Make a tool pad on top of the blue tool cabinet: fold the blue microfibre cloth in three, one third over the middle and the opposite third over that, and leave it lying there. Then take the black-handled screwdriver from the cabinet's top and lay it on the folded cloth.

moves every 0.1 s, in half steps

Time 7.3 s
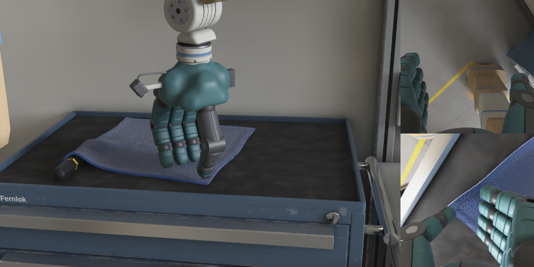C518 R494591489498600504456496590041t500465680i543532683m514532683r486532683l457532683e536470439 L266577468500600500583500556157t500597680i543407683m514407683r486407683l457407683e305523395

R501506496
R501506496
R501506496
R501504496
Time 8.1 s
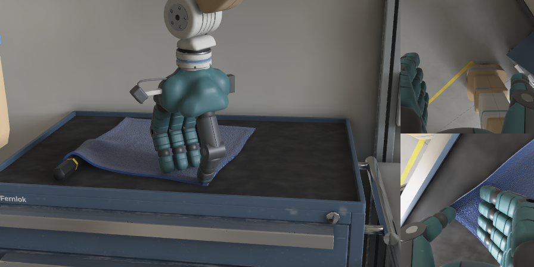C518 R494594489498600503456496590041t500465680i543532683m514532683r486532683l457532683e538476436 L266577468499600500583500556157t500597680i543407683m514407683r486407683l457407683e305522395

R501496496t500498501
hold
Rt500500501i500499500m500499500r500499500l500499500
R501496498t500505500i500496500m500496500r500496500l500496500
R500496500
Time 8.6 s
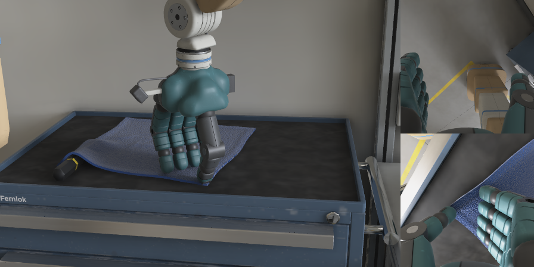C518 R494593489498600503456496590038t500466680i543530683m514530683r486530683l457530683e538476436 L266577468499600500583500556157t500597680i543407683m514407683r486407683l457407683e305523395

R499496502t500505500i500496500m500496500r500496500l500496500
R499496504t500505500i500496500m500496500r500496500l500496500
R497496503t500505500i500496500m500496500r500496500l500496500
R497496501t500505500i500496500m500496500r500496500l500496500
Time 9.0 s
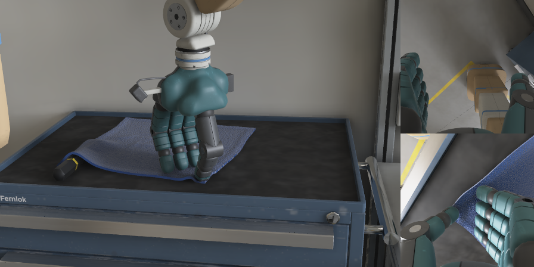C518 R493593490498600503456496590028t500471680i543526683m514526683r486526683l457526683e538478436 L266577468499600500583500556157t500597680i543407683m514407683r486407683l457407683e305522395

R497496501t500505500i500496500m500496500r500496500l500496500
R497496501t500505500i500496500m500496500r500496500l500496500
R497496501t500505500i500496500m500496500r500496500l500496500
R499496502t500505500i500496500m500496500r500496500l500496500
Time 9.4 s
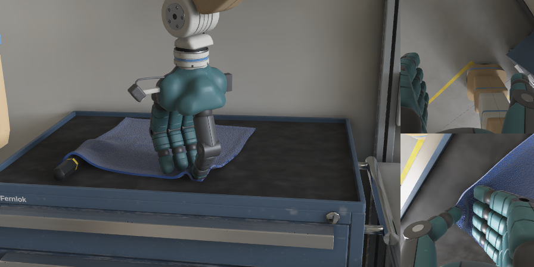C518 R492593491498600504456496590019t500476680i543521683m514521683r486521683l457521683e538480436 L266576468499600500583500556157t500597680i543407683m514407683r486407683l457407683e305522395

R499496504t500505500i500496500m500496500r500496500l500496500
R497496503t500505500i500496500m500496500r500496500l500496500
R497496501t500504500i500496500m500496500r500496500l500496500
R497496501t500504500i500496500m500496500r500496500l500496500
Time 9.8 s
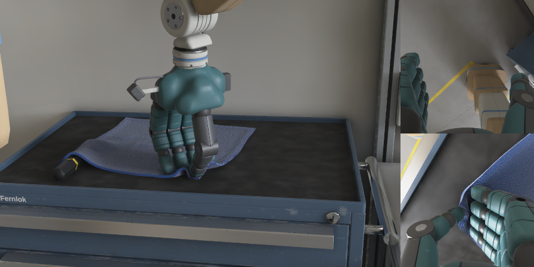C518 R492594493498600504456496590010t500481680i543517683m514517683r486517683l457517683e537481436 L266577468499600500583500556157t500597680i543407683m514407683r486407683l457407683e305522395

R497496501t500504500i500496500m500496500r500496500l500496500
R497496501t500504500i500496500m500496500r500496500l500496500
Rt500504500i500496500m500496500r500496500l500496500
Rt500504500i500496500m500496500r500496500l500496500
Rt500504500i500496500m500496500r500496500l500496500
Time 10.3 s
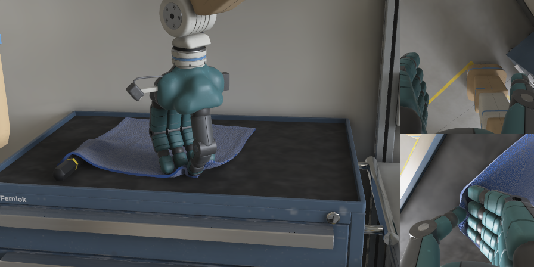C518 R491594493498600504456496589001t500485680i543512683m514512683r486512683l457512683e537483436 L266577468499600500583500556157t500597680i543407683m514407683r486407683l457407683e305523395

Rt500505500i500495500m500495500r500495500l500495500
Rt500500499i500495500m500495500r500495500l500495500
Ri500494500m500494500r500494500l500494500
R501496496t500500499i500493499m500499499r500499499l500493499
Rt500510496i500496498m500496498r500496498l500496498
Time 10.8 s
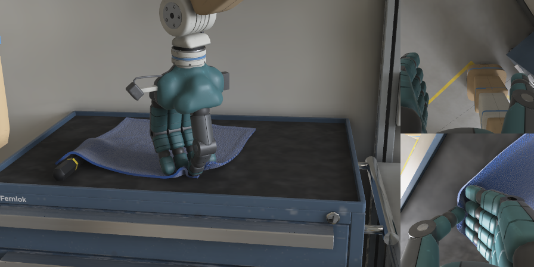C518 R491593494498600504456496589000t500482681i543508684m514508684r486508684l457508684e537483436 L266577468499600500583500556157t500597680i543407683m514407683r486407683l457407683e305523395

R499492504500508500500t500522491i500493496m500493496r500493496l500493496
R494484513500516500500t500531484i500488494m500488494r500488494l500488494
R488476521500522500500t500531484
R485472526498526499500
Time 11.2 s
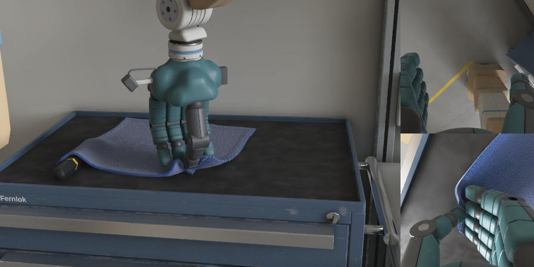C518 R490590498499600503468496595000t500484680i543507684m514508684r486508684l457507683e536483438 L266577468499600500583500556157t500597680i543407683m514407683r486407683l457407683e305523395

R483468530498530499500
R482466534498534499500
R482466534498534499500
R483468532499534502500
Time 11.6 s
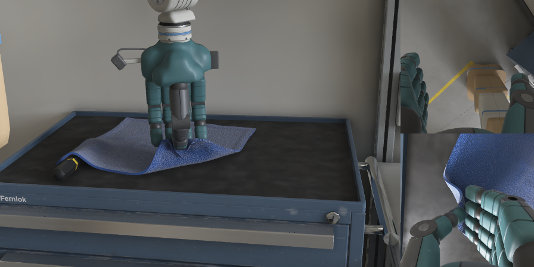C518 R486584506500600501493499600000t500485680i543507684m514508684r486508684l457507683e534486442 L266577468499600500583500556157t500597680i543407683m514407683r486407683l457407683e305523395

R485470531499532502500
R486470529498528499500
R486474523498524499500
R489478519500520500500
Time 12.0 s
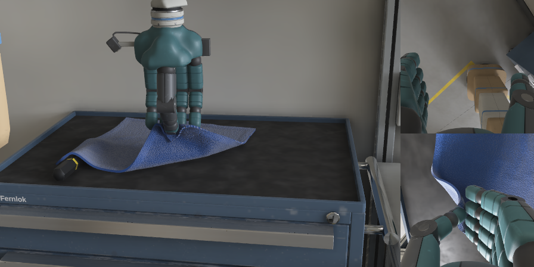C518 R482579512500600500513500599000t500485680i543507684m514508684r486508684l457507683e531490447 L266577468499600500583500556157t500597680i543407683m514407683r486407683l457407683e305523395

R494486511502514501500
hold
hold
R502494494
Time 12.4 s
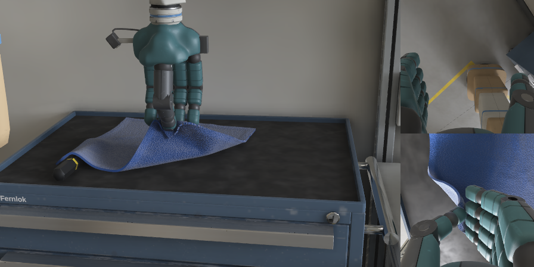C518 R482578514499600500517500598000t500485680i543507684m514508684r486508684l457507683e530491447 L266576468499600500583500556157t500597680i543407683m514407683r486407683l457407683e305523395

hold
R500488513500510500500
R500478538500526500500
R500468561500540500500
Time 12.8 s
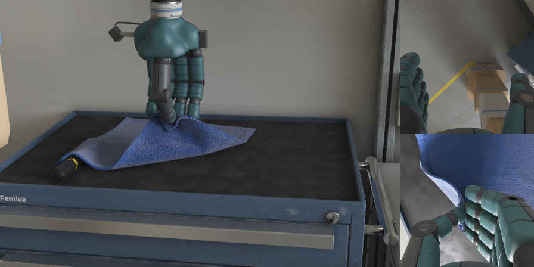C518 R482575520499600500530500595000t500485680i543507684m514508684r486508684l457507683e528493450 L266576468499600500583500556157t500597680i543407683m514407683r486407683l457407683e305523395

R502462575500548500500
R509462579500554500500
R521466579501560498500
R542482555501560498500
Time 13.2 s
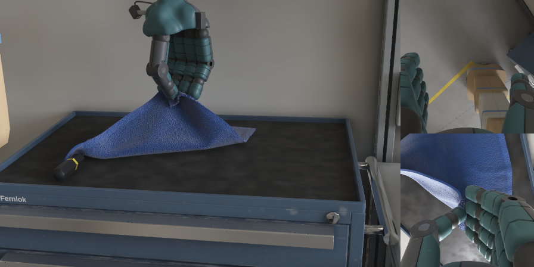C518 R484569536499600499563501578000t500485680i543508684m514508684r486508684l457507683e519500460 L266577468499600500583500556157t500597680i543407683m514407683r486407683l457407683e305523395

R564500524503560499500
R567518479503548499500
R551530439503532499500
R533536423503520499500
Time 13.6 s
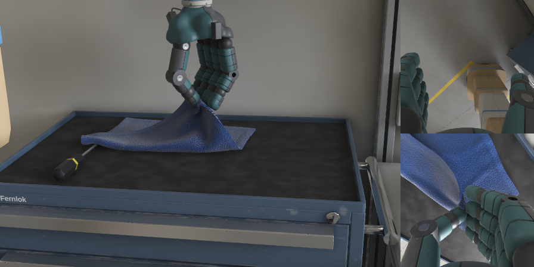C518 R497575532500600499587501549000t500485680i543508684m514508684r486508684l457507683e523496455 L266576468499600500583500556157t500597680i543407683m514407683r486407683l457407683e305523394

R524538426503512499500
R515540439502508501500
R506544453500504500500
R500542462
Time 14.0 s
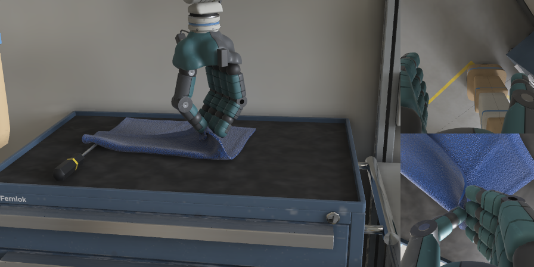C518 R499585520500600500589500545000t500485680i543508684m514508684r486508684l457507684e530492447 L266577468500600500583500556157t500597680i543407683m514407683r486407683l457407683e304522395

R498538468
R500522477
R500506487
hold
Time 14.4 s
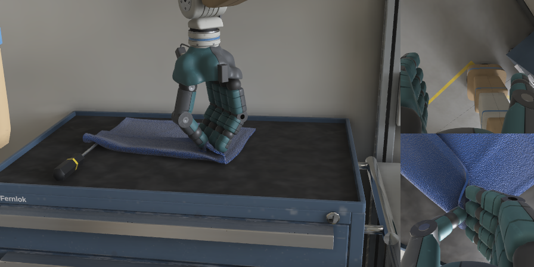C518 R499590517500600500589500545000t500485680i543508684m514508684r486508684l457507684e531496444 L266576468499600500583500556157t500597680i543407683m514407683r486407683l457407683e305523395

hold
hold
hold
R501492496t500527486i500489495m500489495r500489495l500489495
Rt500514492i500500497m500500497r500500497l500500497
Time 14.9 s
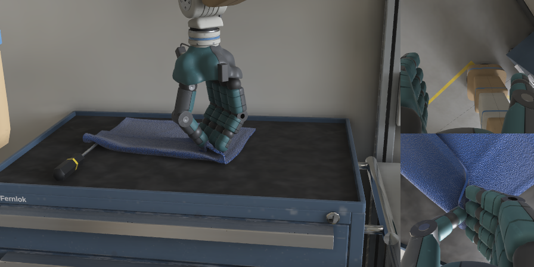C518 R499590517500600500589500545000t500485680i543508684m514508684r486508684l457507684e531496444 L266576468499600500583500556157t500597680i543407683m514407683r486407683l457407683e305523395

R499490496t500492499i500515500m500515500r500515500l500515500
R499490496t500480501i500517500m500517500r500517500l500517500
R499490496t500476501i500517500m500519500r500519500l500517500
R499492496t500481501i500514500m500515500r500515500l500514500
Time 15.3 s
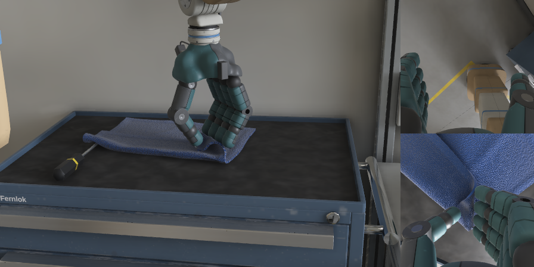C518 R499589517500600500589500545023t500474680i543523683m514523683r486523683l457523683e531495444 L266577468499600500583500556157t500597680i543407683m514407683r486407683l457407683e305523395

R501490496t500490500m500509500r500509500
R501486496
R504466501501490498500
R508446507501476498500
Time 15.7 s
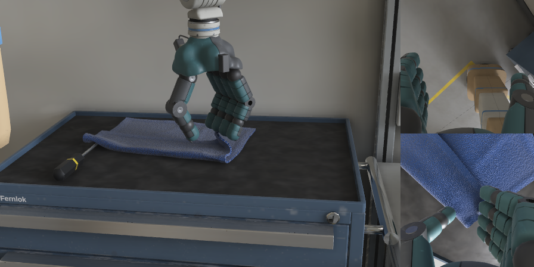C518 R500585518501600500588499547041t500465680i543532683m514532683r486532683l457532683e531491445 L266577468499600500583500556157t500597680i543407683m514407683r486407683l457407683e305523395

R512442515501456498500
R514452520501438498500
R518466521501428498500
R518478521501424498500
